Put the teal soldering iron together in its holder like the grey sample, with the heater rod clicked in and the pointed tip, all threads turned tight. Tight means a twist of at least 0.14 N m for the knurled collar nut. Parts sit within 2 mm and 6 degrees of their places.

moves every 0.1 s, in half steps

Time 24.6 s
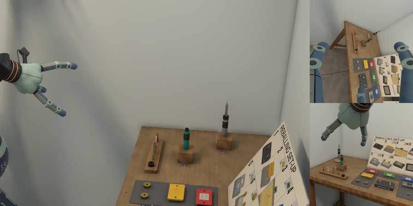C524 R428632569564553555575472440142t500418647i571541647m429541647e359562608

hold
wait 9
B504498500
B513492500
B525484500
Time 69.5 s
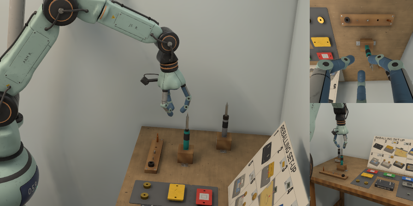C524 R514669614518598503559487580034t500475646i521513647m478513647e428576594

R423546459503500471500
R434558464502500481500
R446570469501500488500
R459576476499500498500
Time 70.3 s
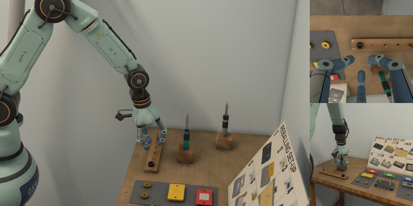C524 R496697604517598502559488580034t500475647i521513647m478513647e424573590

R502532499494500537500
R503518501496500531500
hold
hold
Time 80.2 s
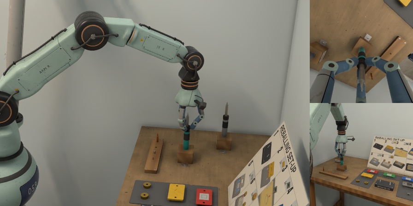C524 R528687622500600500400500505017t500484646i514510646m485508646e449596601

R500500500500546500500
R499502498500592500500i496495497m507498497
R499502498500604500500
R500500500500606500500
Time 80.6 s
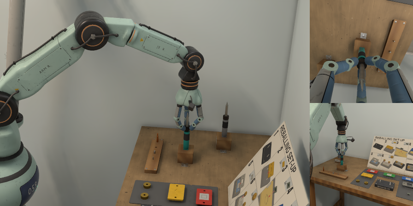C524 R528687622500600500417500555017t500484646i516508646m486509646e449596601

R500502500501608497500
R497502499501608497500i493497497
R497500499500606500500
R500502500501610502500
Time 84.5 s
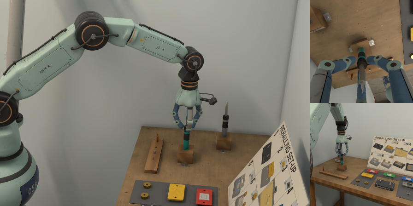C524 R528688623500600500422500438027t500478646i518511646m481511646e449596601

R500500500500396500500
R500500500500392500500i501501501
R500500500498392501500
R500500500498392501500
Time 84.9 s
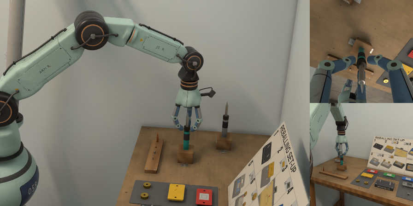C524 R528688623500600500491500400029t500478646i520511647m481511646e449596601

R500502500501392502500
R500502500501392502500
R502500499500392500500
R500500500498392501500
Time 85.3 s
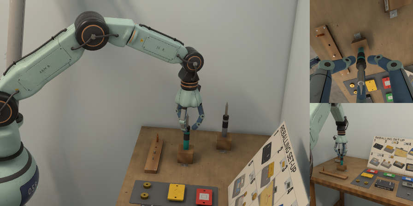C524 R528688623500600500566500425029t500478646i520512647m481511646e449596601

R500500500498390501500
R500500500500392500500
R500500500500392500500
R500500500498394501500
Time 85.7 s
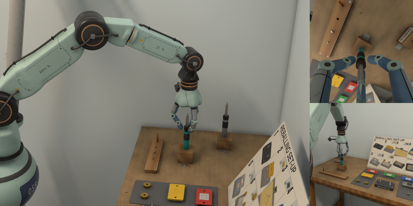C524 R528688623501600500600499499029t500478646i520512647m481511646e449596601

R500500500498392501500
R500500500499394503500
R500500500501394502500
R500500500500392500500
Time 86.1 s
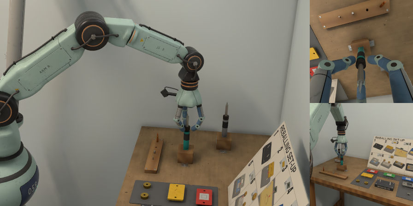C524 R528688623500600500576500565029t500478646i520512647m481511646e449596601

R499500498498392501500
R500500500498392501500
R500502500500390500500
R500500500500390500500
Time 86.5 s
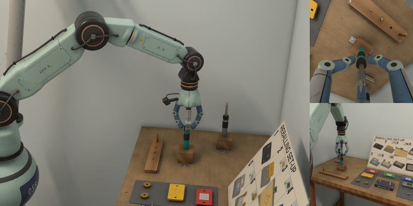C524 R528688623500600500495500600029t500478646i520512647m481511646e449596601

R500500500498390501500
R500500500498392501500
R500500500500390500500
R500500500500392500500
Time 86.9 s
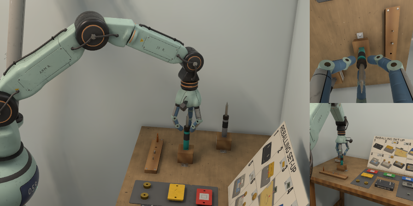C524 R528688623500600500423500564029t500478646i520512647m481511646e449596601

R500500500498390501500
R500500500498396501500
R500500500500438500500
R500500500500478500500
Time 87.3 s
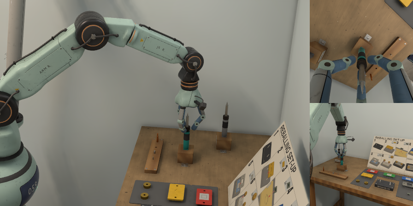C524 R528688623500600500400500501029t500478646i520512647m481511646e449596601

hold
hold
Rt500504500i495497500m504498500
hold
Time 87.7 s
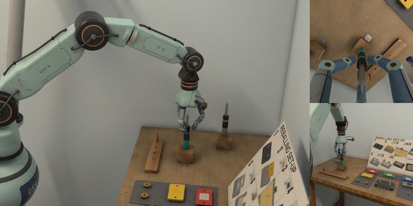C524 R528688623500600500400500500025t500480646i518511647m482510647e449596601

Rt500504500m504498500
Rt500504500i495497499m504497500
Rt500504500i495497499m504497500
Rt500502500i499499500m501500500
Rt500502498i495497497m505498497
Rt500506497i491495495m509495495
Rt500508496i488493493m512493493
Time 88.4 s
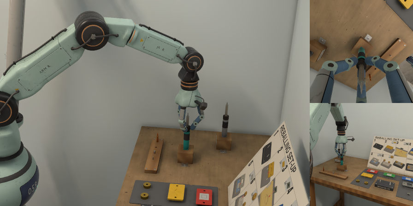C524 R528688623500600500400500500017t500483646i515508647m486508646e449596601

Rm511494494
R500500500500524500500
R500500500502568499500i489495495m510494495
R500500500502598499500
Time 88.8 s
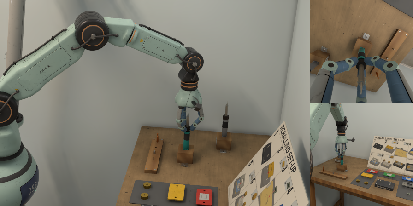C524 R528688623500600500405500532017t500484646i514508646m486508646e449596601

R499500498500608500500
R500500500500610500500
R500500500500606500500
R500500500502608499500
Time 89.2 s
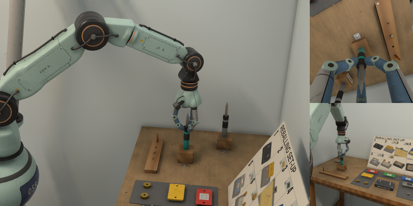C524 R528688622500600500459500591017t500484646i514508646m486508646e449596601

R500500500502610499500
R500500500500610500500
R500500500500608500500
R500500500500606500500
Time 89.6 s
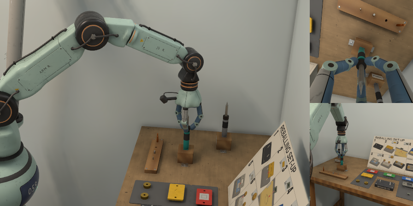C524 R528688622500600500539500592017t500484646i514508646m486508646e449596601

R500500500500608500500
R500500500502610499500
R500500500501610497500
R500500500500608500500
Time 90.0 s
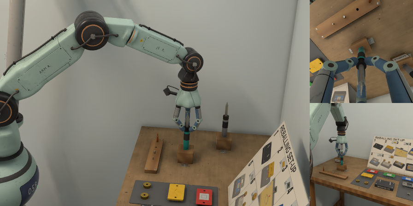C524 R528688622500600500594500534017t500484646i514508646m486508646e449596601

R500500500500610500500
R500500500500610500500
R500500500502608499500
R500500500501608497500
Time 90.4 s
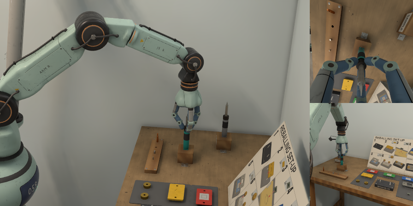C524 R528688622500600500589500454017t500484646i514508646m486508646e449596601

R500500500499610498500
R500500500500608500500
R500500500502608499500
R500500500502610499500
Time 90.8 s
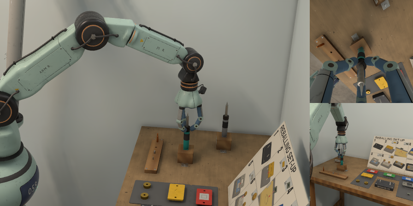C524 R528688622500600500526500403017t500484646i514508646m486508646e449596601

R500500500500608500500
R500500500500608500500
R500500500499608498500
R500500500499610498500
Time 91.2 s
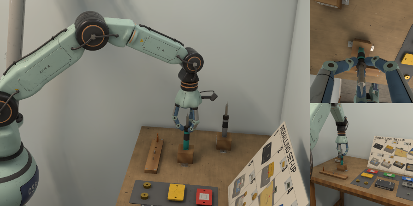C524 R528688622500600500448500415017t500484646i514508646m486508646e449596601

R500500500502610499500
R500500500502586499500
R500500500500538500500m509493495
hold
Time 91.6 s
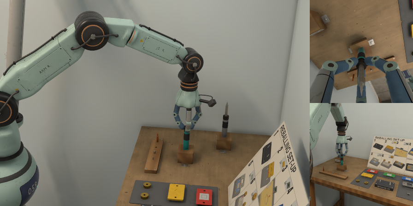C524 R528688622500600500414500449017t500484646i514508646m486508646e449596601

hold
R500498500500500500500t500506497i492496496m507495496
Rt500502499i497499499m503499499
Rt500499500i501500500m499501500
R500500500t500497500i503502500m497502500
Rt500496500i504502500m497502500
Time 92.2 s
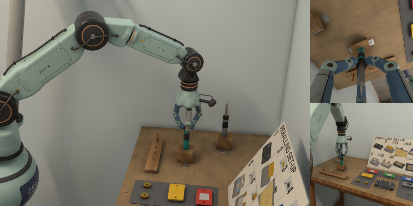C524 R528688622500600500414500449019t500482646i515509647m484509647e449596601

hold
Rm498501500
Rt500499500i502501500
R500500500500494500500t500499500m499501500
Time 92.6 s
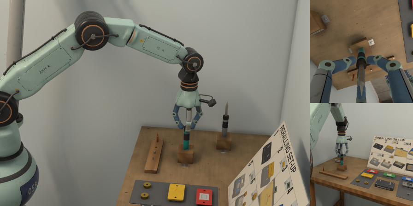C524 R528688622500600500414500449026t500479646i519511647m481510646e449596601

R500500500500456500500
R500500500498414501500
R500500500498396501500
R500500500500392500500
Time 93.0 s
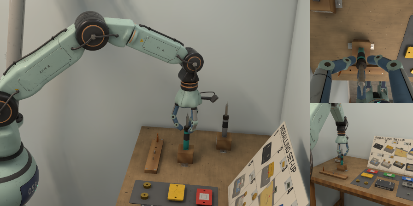C524 R528688622500600500452500412028t500478646i520511647m481511646e449596601

R500500500500392500500
R500500500500392500500
R500500500499392503500
R500500500498392501500
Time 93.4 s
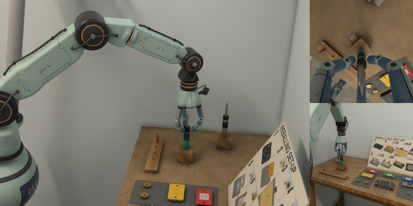C524 R528688622500600500532500405028t500478646i520511647m481511646e449596601

R500500500500392500500
R500500500501392502500
R500500500501390502500
R500500500500394500500
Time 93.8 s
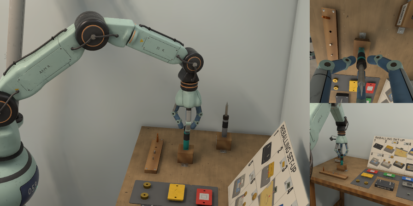C524 R528688622500600500591500458028t500478646i520511647m481511646e449596601

R500500500498390501500
R500500500498394501500
R500500500500394500500
R500500500500390500500
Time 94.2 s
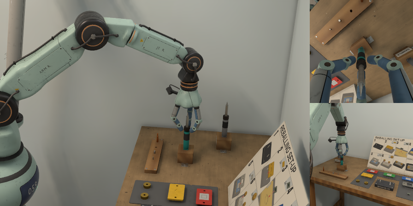C524 R528688622500600500592500538028t500478646i520511647m481511646e449596601

R500500500498390501500
R500500500498392501500
R500500500500392500500
R500500500500394500500
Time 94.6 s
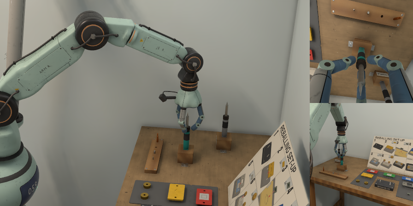C524 R528688622500600500535500594028t500478646i520511647m481511646e449596601

R500500500498390501500
R500500500498390501500
R500500500498392501500
R500500500498394501500
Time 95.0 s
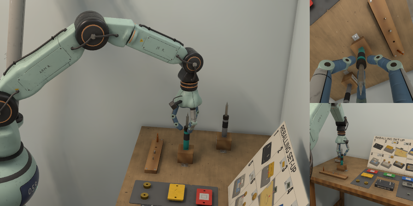C524 R528688622500600500464500593028t500478646i520511647m481511646e449596601

R500500500500392500500
R500500500500392500500
R500500500498392501500
R500500500498398501500
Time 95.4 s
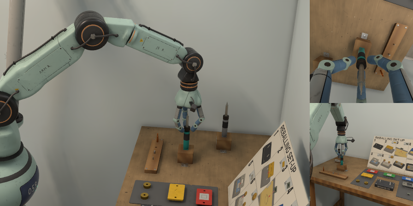C524 R528688622500600500407500538028t500478646i520511647m481511646e449596601

R500500500500436500500
hold
R500500500500498500500
hold
Rt500504500i495497500m504498500
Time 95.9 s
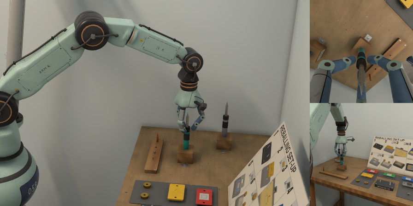C524 R528688622500600500400500500028t500478646i520511647m481511646e449596601

hold
Rm504498500
Rt500504501i495497500m504497500
Ri499500500m504497500
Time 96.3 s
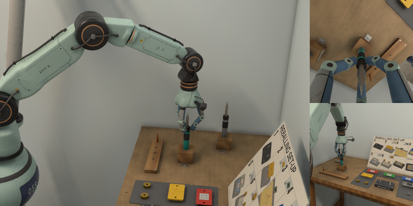C524 R528688622500600500400500500020t500482646i515509647m485509647e449596601

Rt500500499i498499499m501499500
Rt500503498i494497497m505497497
Rt500506496i489494494m509495494
R500500500500506500500i491495496m508496496
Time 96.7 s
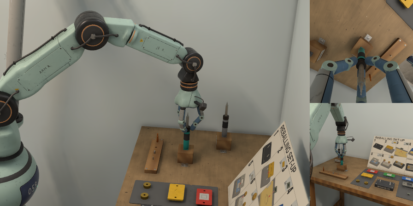C524 R528688622500600500400500500017t500483646i515508647m486508646e449596601

R500500500500544500500m507496497
R500498500500586500500t500505498
R500500500502606499500i491495496m507495496
R500500500502610499500t500506497i490495495m508495495
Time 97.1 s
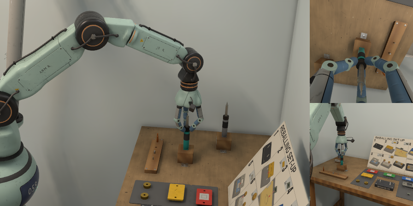C524 R528688622500600500409500542017t500483646i515508647m486508646e449596601

R500500500500608500500t500507497i489494494m509494495
R500500500500608500500t500508497m510494495
R500498500500610500500
R500498500502608499500
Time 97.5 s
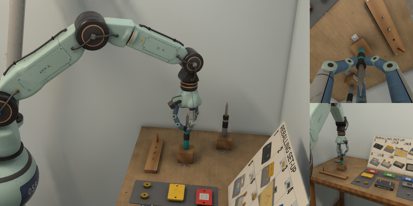C524 R528688622500600500480500598017t500483646i514508646m486508646e449596601

R500500500502608499500
R500500500500608500500
R500500500500608500500
R500500500500606500500
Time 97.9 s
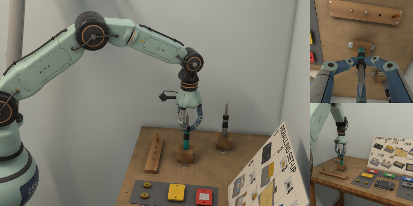C524 R528689623500600500550500587016t500483646i514508646m486508646e449596601

R500500500500606500500
R500500500502608499500
R500500500501608497500
R500500500500606500500
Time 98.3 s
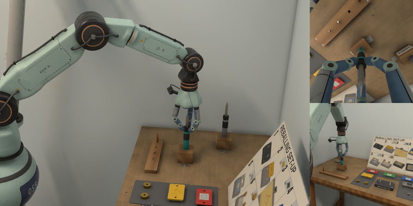C524 R528689622500600500599500514016t500483646i514508646m486508646e449596601

R500500500500610500500
R500500500500608500500
R500500500501610497500
R500500500501610497500
